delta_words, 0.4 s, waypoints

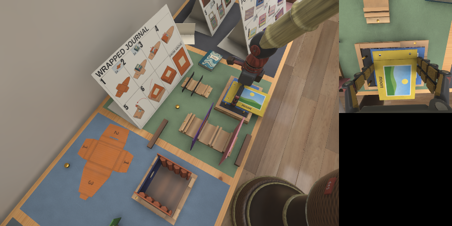R 281 716 453, 1 100 0, 49 0 87, 117. Base. Camera 747, -2 89 45, 100 3 0

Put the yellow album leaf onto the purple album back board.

R up 7 tipaway 0 close 8 B500500500
